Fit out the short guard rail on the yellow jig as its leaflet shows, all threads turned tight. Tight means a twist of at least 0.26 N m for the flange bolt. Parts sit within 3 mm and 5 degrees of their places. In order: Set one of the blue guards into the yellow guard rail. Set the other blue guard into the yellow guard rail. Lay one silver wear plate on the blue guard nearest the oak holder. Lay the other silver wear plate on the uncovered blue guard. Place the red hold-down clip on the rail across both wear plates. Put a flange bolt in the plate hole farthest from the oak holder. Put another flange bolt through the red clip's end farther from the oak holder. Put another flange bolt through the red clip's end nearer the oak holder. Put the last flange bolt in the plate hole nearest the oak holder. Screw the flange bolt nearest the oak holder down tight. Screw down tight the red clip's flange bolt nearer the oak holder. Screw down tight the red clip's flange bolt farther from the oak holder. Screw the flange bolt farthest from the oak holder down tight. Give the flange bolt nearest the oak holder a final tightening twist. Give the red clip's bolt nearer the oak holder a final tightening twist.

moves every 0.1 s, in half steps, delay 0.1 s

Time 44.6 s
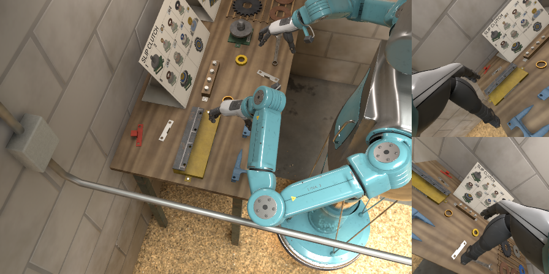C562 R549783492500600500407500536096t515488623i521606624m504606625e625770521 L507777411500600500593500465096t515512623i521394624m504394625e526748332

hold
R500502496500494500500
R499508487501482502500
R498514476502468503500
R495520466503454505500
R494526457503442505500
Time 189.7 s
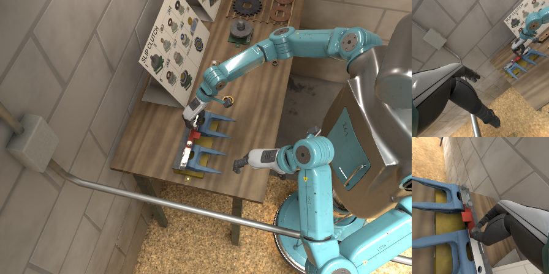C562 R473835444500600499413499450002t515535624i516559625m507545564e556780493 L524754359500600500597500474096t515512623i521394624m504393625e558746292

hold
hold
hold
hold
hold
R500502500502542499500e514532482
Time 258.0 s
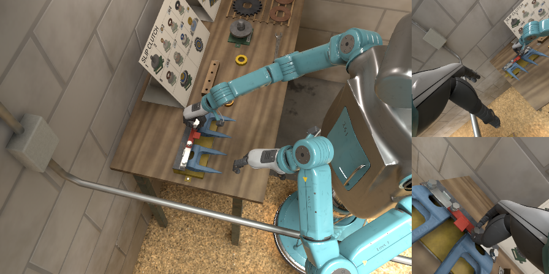C562 R473836444500600500401500512006t516531624i516562625m506544573e561794478 L523754359500600500597500474096t515512623i521394624m504393625e558746292

R492472469499508498500t500498501i500502501m500500501
R487480446499512494500m500500502
R481490429499516494500
R481500429500516496500
R487512446500512496500t500499500i499500500
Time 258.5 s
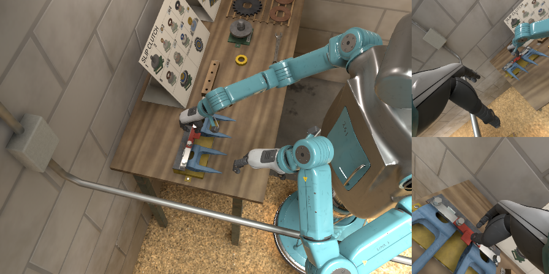C562 R470830434503600499402503520008t515530625i516564626m506543574e554793468 L523754359500600500597500474096t515512623i521394624m504393625e558746292

R493520468
R496522487500502500500
R504516489
R516508474
R523502482
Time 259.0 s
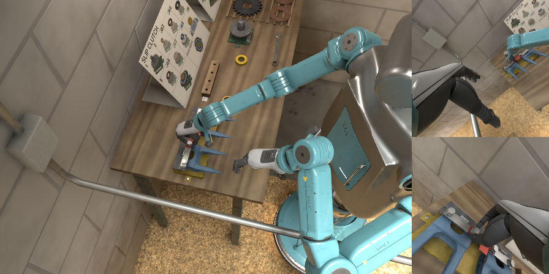C562 R469834425505600499403505526009t515530625i515564626m506543574e551793459 L523754359500600500597500474096t515512623i521394624m504393625e558746292

R523502520
R507504548i501494498
R479506548501502497500i501490498
R460500510i501491498
R464498466i500499500
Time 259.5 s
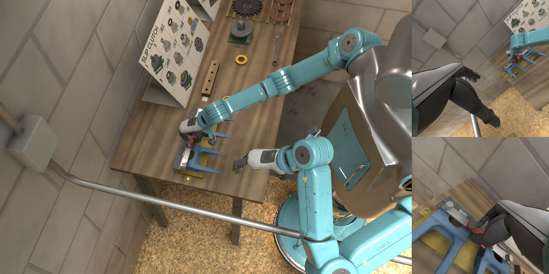C562 R470835429505600499403505526010t515529625i516565625m506544574e553794462 L524754359500600500597500474096t515512623i521394624m504393625e558746292

R491500449
R527498458
R543498493t504504499i499501500e523518520
R536500534t501501499
R508502554
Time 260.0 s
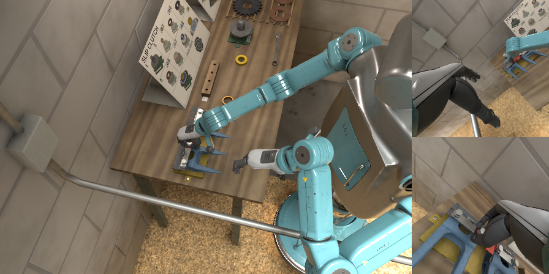C562 R470834422505600499403505526010t515529625i516564625m506544574e552794458 L523754358500600500597500474096t515512623i521394624m504393625e558746292

R477506558i499495499
R462504518i499491498
R464498466t500500501i500498500
R490500447
R526498457
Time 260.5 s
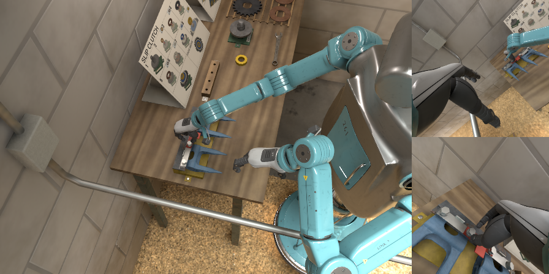C562 R466835427506600499404506526012t512527624i515563625m506544574e550792459 L524754359500600500597500474096t515512623i521394624m504393625e558746293

R543498493t504505500
R537502535t501502500
R510502553
R477506553
R460502515i499491498
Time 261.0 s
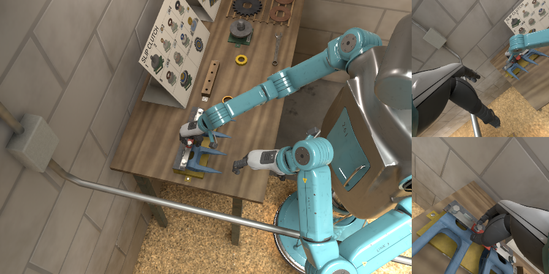C562 R471834426504600499403504525013t516530625i516571627m506544574e554795462 L523754358500600500597500474096t515512623i521394624m504393625e558746292

R464498466i500498499
R492500446
R526498457t504503499i500501500
R543500493e523518520
R537502535
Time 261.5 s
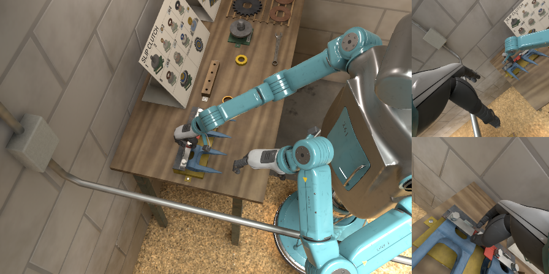C562 R468835422505600499403505526010t515529625i515564625m506544574e550793456 L523754358500600500597500474096t515512623i521394624m504393625e558746292

R508502554
R476504556
R461502516i499491499
R464498466t500499500i500498500
R492500446
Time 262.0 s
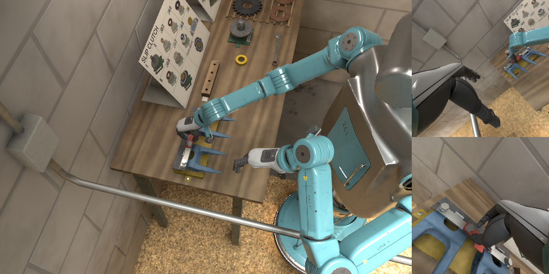C562 R467835429505600498404505526009t516530624i515564625m506544574e551793462 L524754359500600500597500474096t515512623i521394624m504393625e558746293

R526498457
R543500493t504505500
R537502535t501502500
R522502550
R512504543t499500500
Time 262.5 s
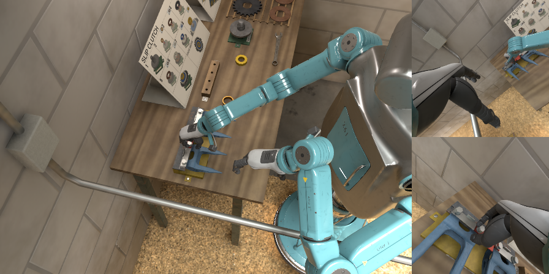C562 R471834423504600498403504525012t516530624i517570627m506544574e553795460 L523754358500600500597500474096t515512623i521394624m504393625e558746292

R509504518i499489498
hold
Ri500499500
Ri500501500
R499500503
